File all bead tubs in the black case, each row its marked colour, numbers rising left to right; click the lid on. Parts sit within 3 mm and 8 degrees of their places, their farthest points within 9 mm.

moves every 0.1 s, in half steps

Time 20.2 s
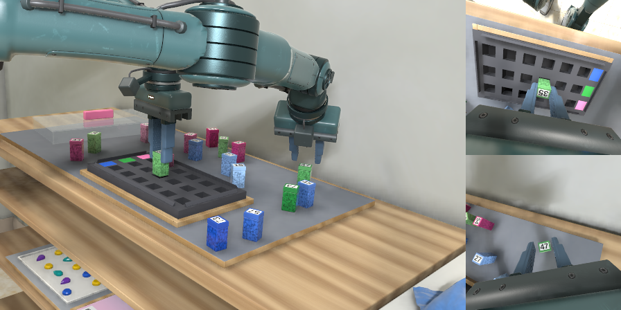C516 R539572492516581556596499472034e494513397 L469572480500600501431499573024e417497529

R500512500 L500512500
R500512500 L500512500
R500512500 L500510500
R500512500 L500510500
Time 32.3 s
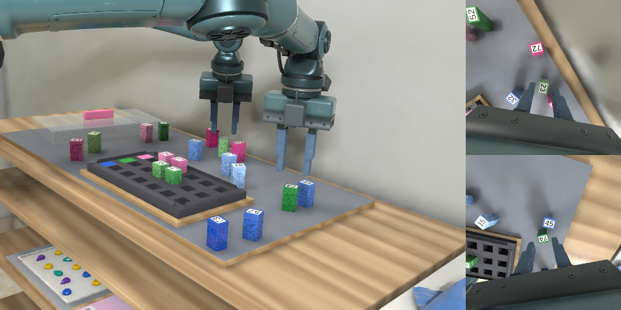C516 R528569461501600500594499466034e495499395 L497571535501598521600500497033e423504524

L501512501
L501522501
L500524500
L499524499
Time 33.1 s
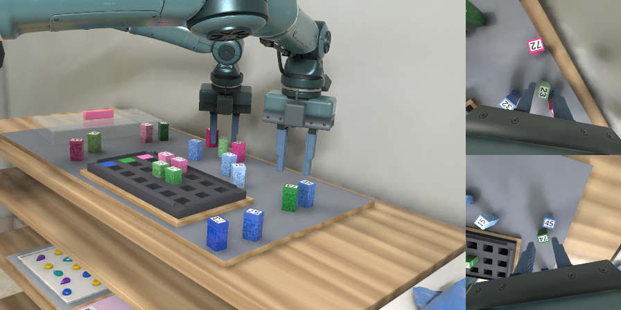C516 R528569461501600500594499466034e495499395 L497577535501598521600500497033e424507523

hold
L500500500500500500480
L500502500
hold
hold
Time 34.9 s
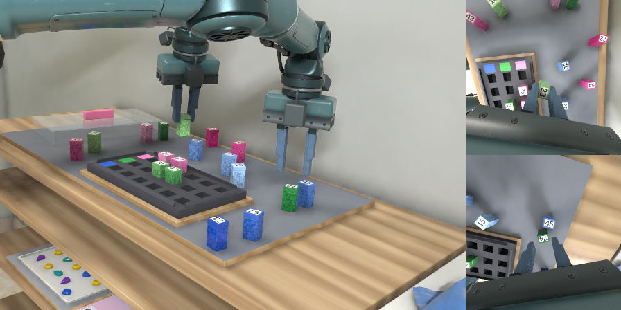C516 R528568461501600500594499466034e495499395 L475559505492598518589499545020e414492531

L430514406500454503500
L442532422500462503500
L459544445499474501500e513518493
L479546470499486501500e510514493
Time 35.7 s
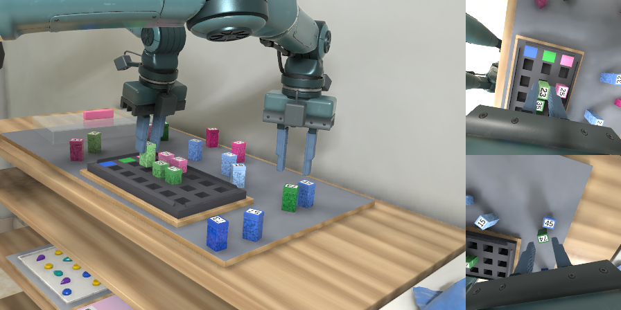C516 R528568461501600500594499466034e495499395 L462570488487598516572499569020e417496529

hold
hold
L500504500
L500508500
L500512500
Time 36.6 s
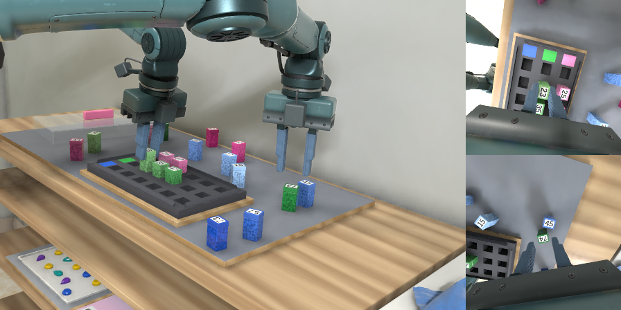C516 R528569461501600500594499466034e495499395 L462574488486598516573499569020e417498529

L500512500
L500512500
L500512500
L500510500
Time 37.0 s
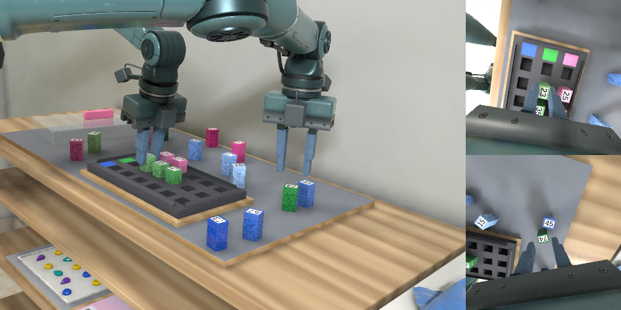C516 R528569461501600500594499466034e495499395 L462576488487598516573499569020e417499529

L500506500
hold
hold
L500500500500500500513
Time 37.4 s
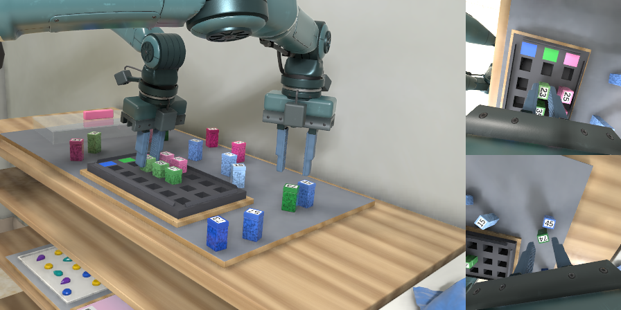C516 R528569461501600500594499466034e495499395 L462577488487598516573499569020e417500529

L500498500
hold
L500496500
hold
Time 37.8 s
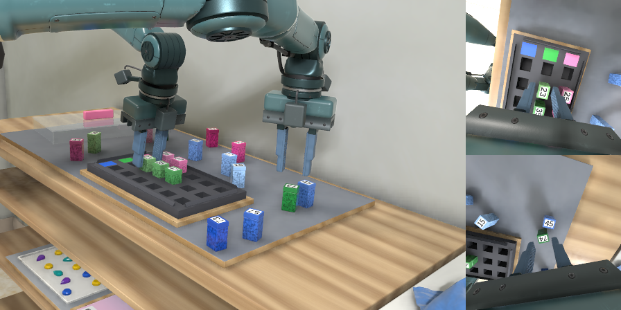C516 R528569461501600500594499466034e495499395 L462576488487598516573499569033e417500529

L500494500
L500482500
L499468501500498500500
L484458510500490497500
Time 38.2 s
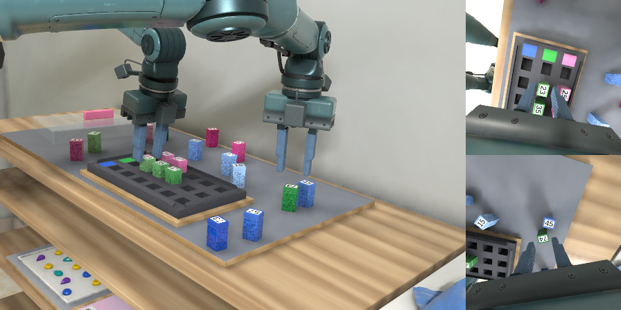C516 R528569461501600500594499466034e495499395 L462573488486598516572499569033e417498529

L467458521500480494500
L439472541497462489500e426480551
L413490555494446486500e392490564
L395500567494436483500e360498569
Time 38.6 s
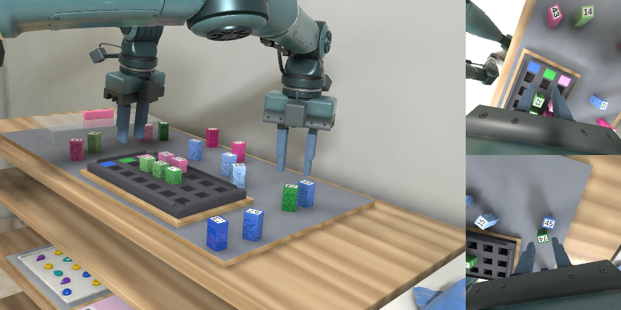C516 R528569461501600500594499466034e495498395 L450567496491599511552495585033e402494539

L391502569494432486500
L392508567493434487500
L401516562492438489500
L423522548493452493500
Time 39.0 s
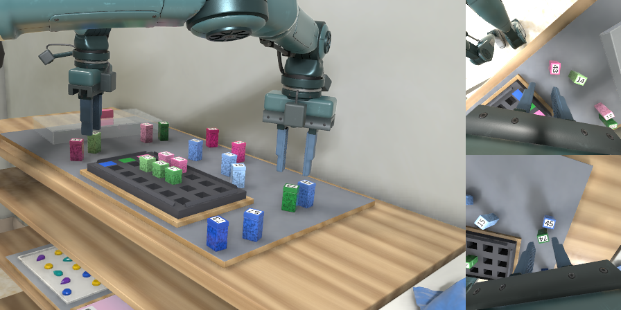C516 R528569461501600500594499466034e495499395 L428569509498600503508497600033e368498548

L452522531496468496500
L479514515499484499500
hold
L499500501
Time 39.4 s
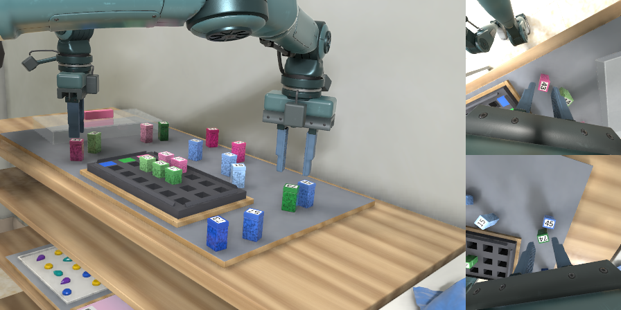C516 R528569461501600500594499466034e495499395 L422572513500600501493499600033e357501548

hold
hold
L501508501
L500516503
L499524501
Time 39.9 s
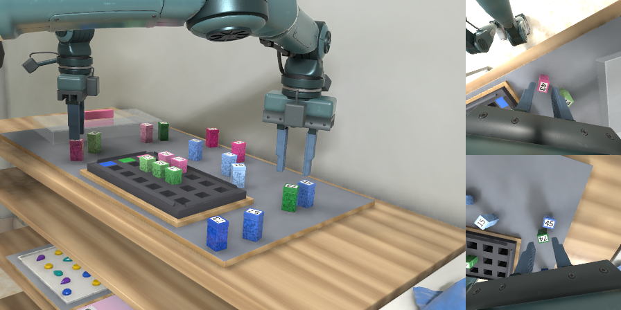C516 R528569461501600500594499466034e495499395 L422573514500600501493499600033e357501548

L499526499
L500522500
L500516500
L500510500
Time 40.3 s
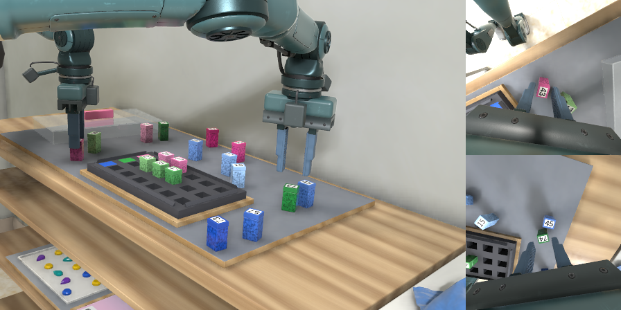C516 R528569461501600500594499466034e495499395 L421578514500600501493499600033e358503548

hold
hold
hold
R500498500 L500500500500500500480
L500502500
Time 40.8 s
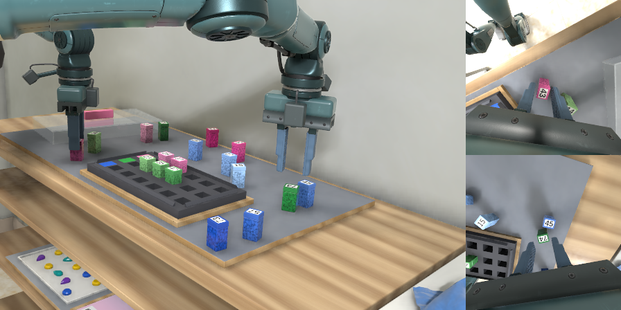C516 R528568461501600500594499466034e495499395 L421578513500600501493499600027e358503548

R500498500
R500498500
hold
R500498500 L500496500
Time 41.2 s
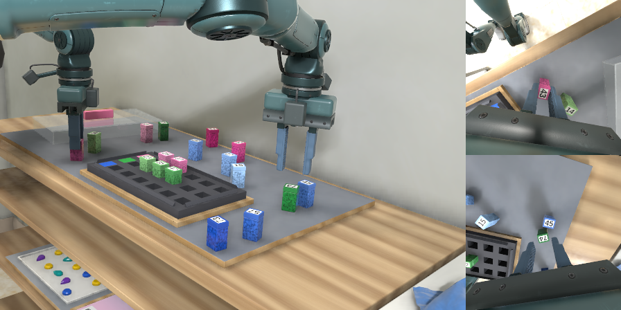C516 R528568461501600500594499466034e495498395 L421578513500600501493499600020e358503548

R500504500 L500478500
R500510500 L503456500500502500490
R500516500 L516434493500506500500e510474499
R500518500 L531424483500512500500e531464500
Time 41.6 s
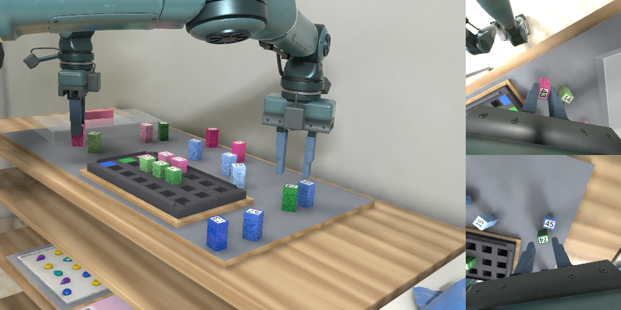C516 R528570461501600500594499466034e495499395 L423568513500600501496499600020e358500548

R500516500 L558434468500524500500
R500508500 L582456455500534500500
L599480447500540500500
R500502500 L605494444500542500500
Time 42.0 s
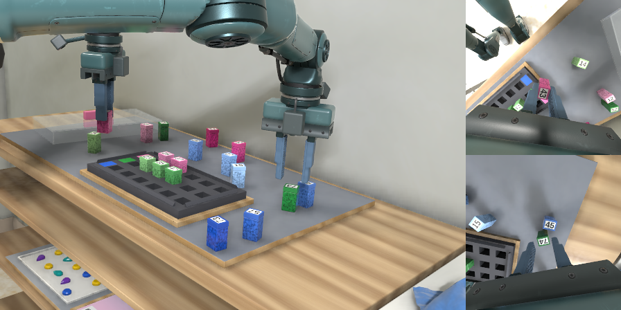C516 R528572461501600500594499466034e495500395 L441560503500600501520499598020e377494547

L606500443500542500500e626488465
L605500444499542499500e615490457
L606502445499542499500
L606502445499544499500
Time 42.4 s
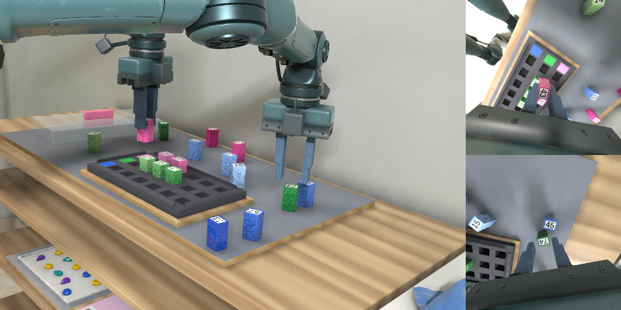C516 R528572461501600500594499466034e495501395 L463560492499600501549500587020e402492539

L605504444501542499500
L599512447501540499500
L581530459500532497500
L558546471499524499500e545524458
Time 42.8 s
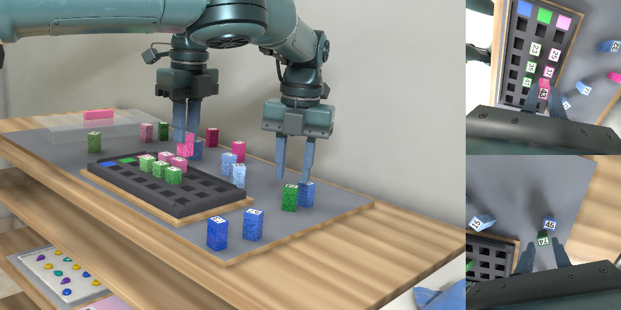C516 R528572461501600500594499466034e495501395 L481564481500600501570500572020e420496526

L531548486
L513536496501504499500
L500520503
L499508501
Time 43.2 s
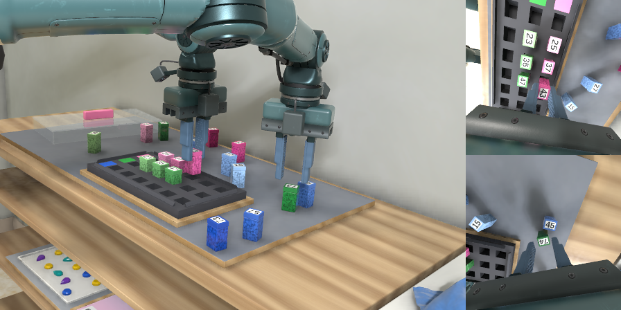C516 R528572461501600500594499466034e495501395 L484571480500600501572499569020e424499522

hold
hold
L500500503
R500504500 L500504503
R501508499 L500508500
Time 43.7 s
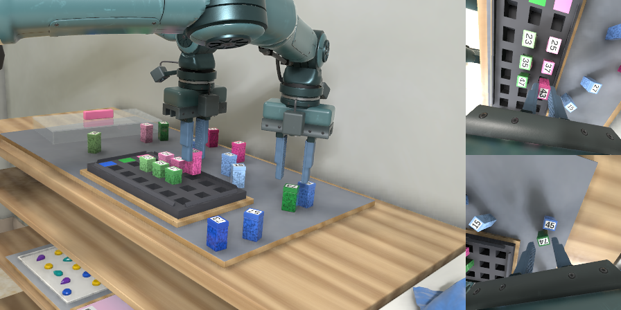C516 R528572461501600500594499466034e495501395 L484571481500600501572499569020e424500522

R501512499 L500512500
R500512500 L500512500
R500512500 L500512500
R500512500 L500512500
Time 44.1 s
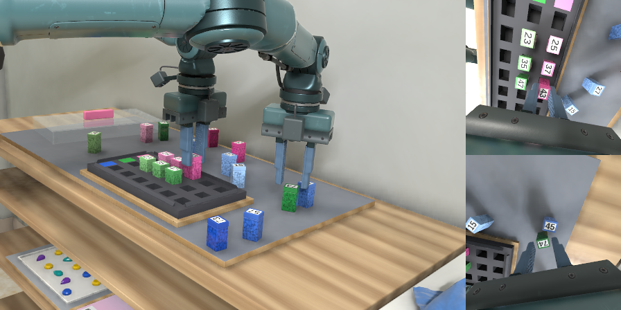C516 R528575461501600500594499466034e495502396 L484573480500600501572499569020e424501522

R500512500 L500516500
R500512500 L500514500
R500510500 L500512500
R500512500 L500510500
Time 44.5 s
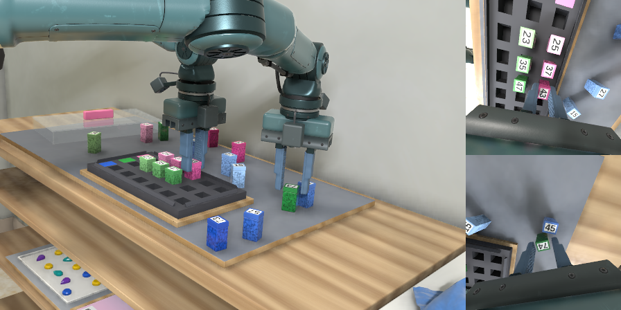C516 R528577461501600500594499466034e495503396 L484576480500600501572499569020e424503522

R500512500 L500512500
R500508500
hold
hold
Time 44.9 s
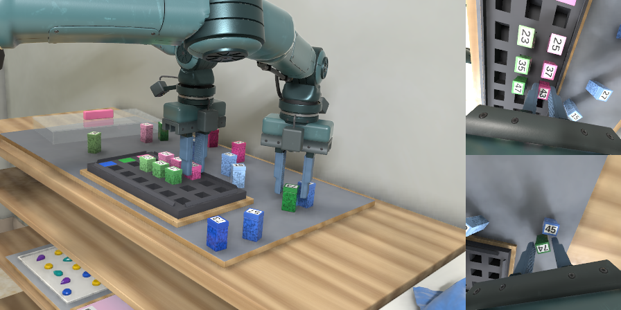C516 R528579461501600500594499467034e495504396 L484577480500600501572499569020e425503522

R500500500500500500483 L500500500500500500513
R500502500
L500498500
hold
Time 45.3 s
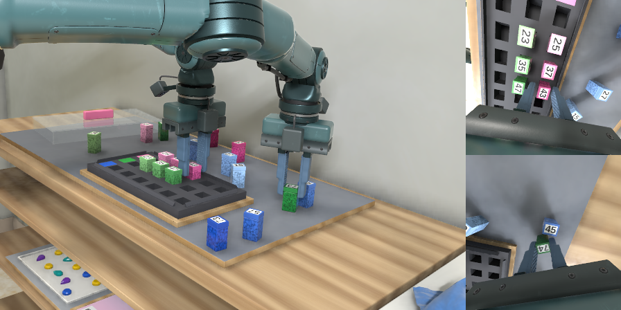C516 R528579461501600500594499467024e495504396 L484577480500600501572499569033e425503522

L500496500
R500498500 L500494500
R500480500500500500490 L500482500
R499456501500498500500 L500468503
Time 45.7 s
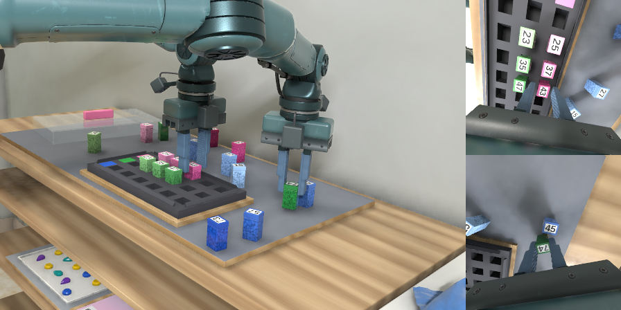C516 R528576461501600500594499467024e495504396 L484575481500600501572499569033e424503522

R492432500500486500500 L501454513500494500500
R484422499500468500500 L503454528501486499500
R472434497500438500500 L504470552500474497500e479478521
R458456497500412500500 L507488575501462496500
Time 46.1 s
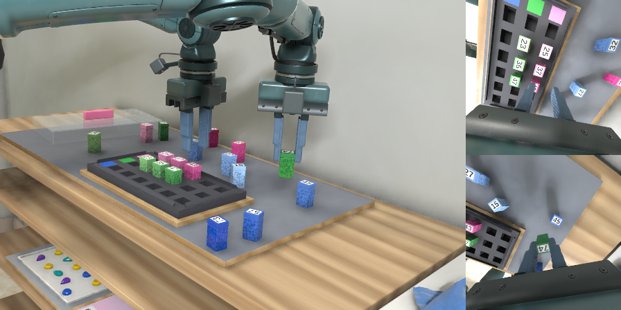C516 R524562460501600500600499498024e495496392 L484567488501600502562498578033e421498525

R448480495499396501500e503478477 L509500589501456496500
R446494497499392501500 L509502592500454494500
R446500497500390500500 L511500593501454493500
R445500495500390500500 L509500595501454493500
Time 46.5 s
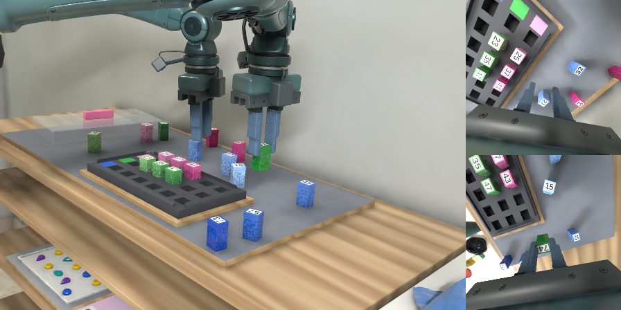C516 R513561460501600500573499568024e496493388 L486567507505600503534495594033e415498531

R446500494500388500500 L509500595500454494500
R446500497499388501500 L509500595499454493500
R446500497499390501500 L511500593499454493500e486500511
R445502495500390500500e501500493 L511500593499454493500
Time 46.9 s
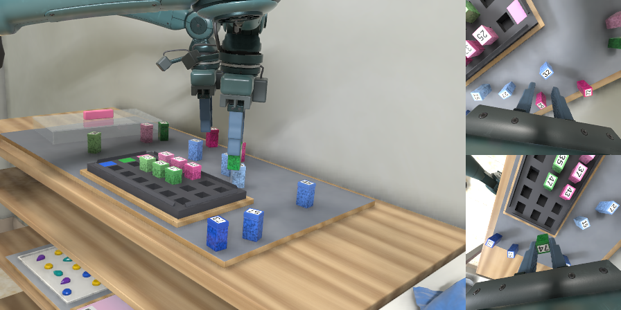C516 R502561459501600500503500600024e497494385 L488567527508600504501496600033e411500534

R446506494500390500500e501500493 L509500592499454493500
R451512495500394500500e501506499 L508502593499454493500
R459530498499414501500e501514501 L509508592499456493500
R470544498499438501500 L509514583499458493500
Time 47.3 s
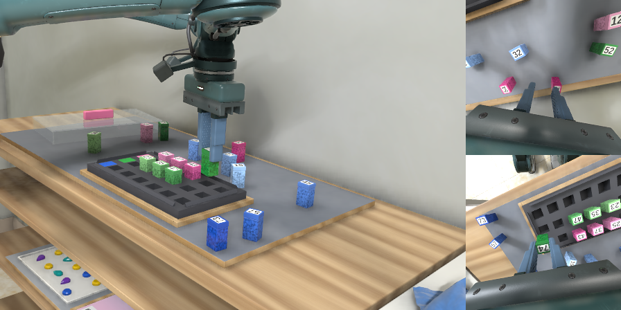C516 R492565458501600500439501579024e497495385 L490568546511599506469498595033e410501535

R484546499499466501500 L507520564500468494500
R494536500 L504518541499480496500
R499520499 L503512520500490497500
hold
